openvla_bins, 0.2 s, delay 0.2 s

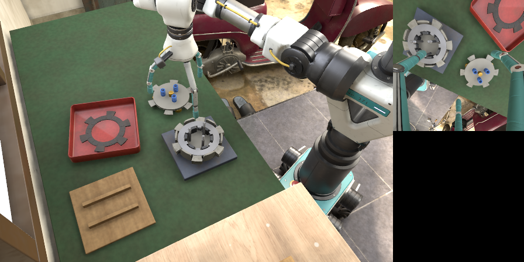R -41 -110 891, -1 59 80, -43 -73 53, 167, tips 0 -90 199, 78 45 199, -78 45 199. Camera 787, 2 -59 -81

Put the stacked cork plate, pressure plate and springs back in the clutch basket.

123 119 139 130 137 137 244 128 128 128 128 128 128 128 128 128
